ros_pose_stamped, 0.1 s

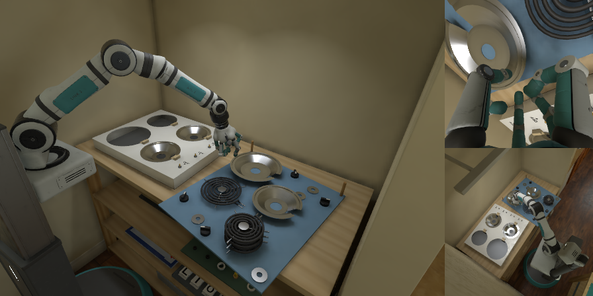R 645 -390 110, 22 -15 -96, 19 98 -11, 29, tips 0 -33 147, 27 -8 110, 10 14 146, -11 15 147, -26 -8 109. Base. Camera -280 -901 761, 74 44 -51, 52 -85 2
pose: {position: {x: 0.6449, y: -0.3903, z: 0.1099}, orientation: {x: 0.086, y: 0.987, z: -0.066, w: 0.118}}
gripper: {position: 0.0292}
thumb: {thumb_x: 0.0000, thumb_y: -0.0328, thumb_z: 0.1469}
index: {index_x: 0.0269, index_y: -0.0084, index_z: 0.1096}
middle: {middle_x: 0.0096, middle_y: 0.0135, middle_z: 0.1464}
ring: {ring_x: -0.0108, ring_y: 0.0149, ring_z: 0.1466}
little: {little_x: -0.0264, little_y: -0.0080, little_z: 0.1086}
base: {forward: 0.0000, left: 0.0000, turn_left: 0.000}

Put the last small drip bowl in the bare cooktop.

pose: {position: {x: 0.6185, y: -0.4483, z: 0.1063}, orientation: {x: 0.097, y: 0.982, z: -0.070, w: 0.146}}
gripper: {position: 0.0295}
thumb: {thumb_x: 0.0000, thumb_y: -0.0333, thumb_z: 0.1468}
index: {index_x: 0.0266, index_y: -0.0084, index_z: 0.1091}
middle: {middle_x: 0.0098, middle_y: 0.0135, middle_z: 0.1463}
ring: {ring_x: -0.0105, ring_y: 0.0148, ring_z: 0.1467}
little: {little_x: -0.0261, little_y: -0.0084, little_z: 0.1085}
